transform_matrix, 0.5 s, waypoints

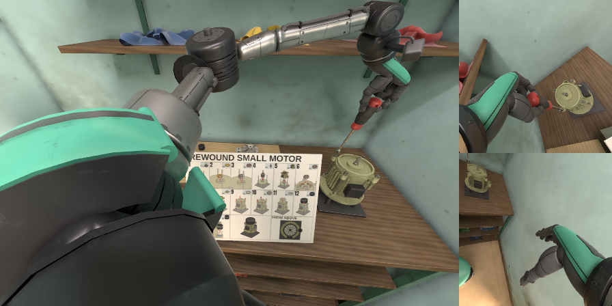R 258 -376 481, 0 0 -100, 99 14 0, 96, tips 15 -12 123, 21 106 124, 4 106 125, -13 107 122, -28 104 102. L 618 221 391, 10 14 -99, -84 55 -1, 14, tips 14 -26 124, 16 -66 125, 7 -45 63, -10 -43 56, -22 -42 51. Base. Head 57 39. Camera 49 72 585, 42 65 -63, 84 -55 -1
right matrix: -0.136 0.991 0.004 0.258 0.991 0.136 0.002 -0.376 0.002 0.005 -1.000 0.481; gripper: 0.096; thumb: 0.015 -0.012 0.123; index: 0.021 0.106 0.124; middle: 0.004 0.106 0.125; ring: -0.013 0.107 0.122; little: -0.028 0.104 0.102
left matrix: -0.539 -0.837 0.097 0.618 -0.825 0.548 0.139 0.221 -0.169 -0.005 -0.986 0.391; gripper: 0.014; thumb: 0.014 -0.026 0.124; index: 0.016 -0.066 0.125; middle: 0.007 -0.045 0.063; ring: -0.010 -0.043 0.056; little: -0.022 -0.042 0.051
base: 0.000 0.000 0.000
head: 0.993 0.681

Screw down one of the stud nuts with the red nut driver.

right matrix: -0.136 0.991 0.004 0.259 0.991 0.136 0.002 -0.376 0.001 0.004 -1.000 0.481
left matrix: -0.887 -0.452 0.092 0.620 -0.439 0.888 0.133 0.220 -0.142 0.078 -0.987 0.392; gripper: 0.000; thumb: 0.020 -0.064 0.108; index: 0.022 -0.030 0.107
head: 0.992 0.681
